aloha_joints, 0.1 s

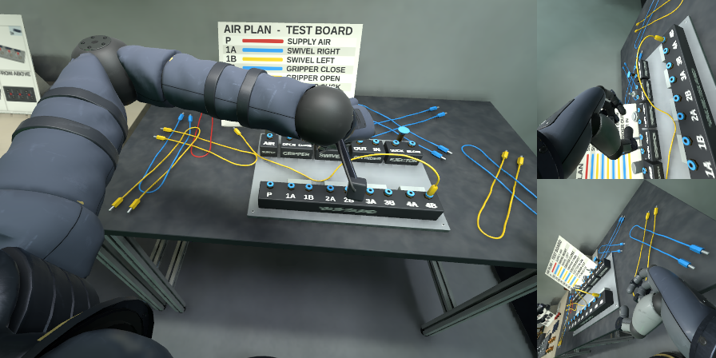R joints 39 55 -30 59 130 -73 19, 581 -364 103, -14 98 -13, 92 8 -39, 13, tips 17 27 107, 18 67 107, 6 43 75, -10 40 66, -21 39 59. L joints 95 35 -93 121 42 -80 39, 546 86 173, 42 38 -82, -74 66 -8, 13, tips 17 -27 107, 17 -67 108, 6 -44 74, -10 -40 66, -22 -39 59. Torso joints 680. Base. Head 26 49. Camera 121 34 527, 59 29 -75, 44 -90 0
[1.660, 0.618, -1.615, 2.113, 0.728, -1.390, 0.686, 0.13, 0.017, -0.027, 0.107, 0.017, -0.067, 0.108, 0.006, -0.044, 0.074, -0.010, -0.040, 0.066, -0.022, -0.039, 0.059, 0.679, 0.967, -0.520, 1.025, 2.273, -1.281, 0.324, 0.13, 0.017, 0.027, 0.107, 0.018, 0.067, 0.107, 0.006, 0.043, 0.075, -0.010, 0.040, 0.066, -0.021, 0.039, 0.059, 0.680, 0.000, 0.000, 0.000, 0.452, 0.852]

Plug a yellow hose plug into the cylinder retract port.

[1.666, 0.751, -1.569, 2.152, 0.810, -1.481, 0.833, 0.13, 0.017, -0.027, 0.107, 0.017, -0.067, 0.108, 0.006, -0.044, 0.074, -0.010, -0.040, 0.066, -0.021, -0.039, 0.059, 0.679, 0.967, -0.520, 1.025, 2.272, -1.281, 0.324, 0.13, 0.017, 0.027, 0.107, 0.018, 0.067, 0.107, 0.006, 0.043, 0.075, -0.010, 0.040, 0.066, -0.021, 0.039, 0.060, 0.680, 0.000, 0.000, 0.000, 0.451, 0.852]
